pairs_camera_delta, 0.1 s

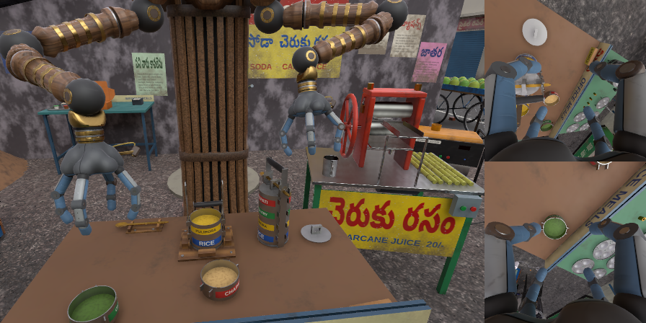R -349 131 688, 3 98 18, 8 18 -98, 129, tips 0 -74 179, 74 0 179, 0 74 179, -74 0 179. L 225 -42 902, 9 100 4, 96 -8 -26, 129, tips 0 74 179, 74 0 179, 0 -74 179, -74 0 179. Base. Camera 680, 0 -93 -37

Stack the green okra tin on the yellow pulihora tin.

R: position x=-17 y=+55 z=+7 rotation rx=+3.4 ry=-0.1 rz=+0.4 grip=+1 thumb thumb_x=+0 thumb_y=+0 thumb_z=+0 index index_x=+0 index_y=+0 index_z=+0 middle middle_x=+0 middle_y=+1 middle_z=+0 ring ring_x=-1 ring_y=+0 ring_z=+0 | L: position x=+28 y=+21 z=+44 rotation rx=+2.3 ry=+7.5 rz=-1.3 grip=+1 thumb thumb_x=+0 thumb_y=+0 thumb_z=+0 index index_x=+1 index_y=+0 index_z=+0 middle middle_x=+0 middle_y=-1 middle_z=+0 ring ring_x=-1 ring_y=+0 ring_z=+0 | base forward=+0 left=+0 turn_left=+0.0
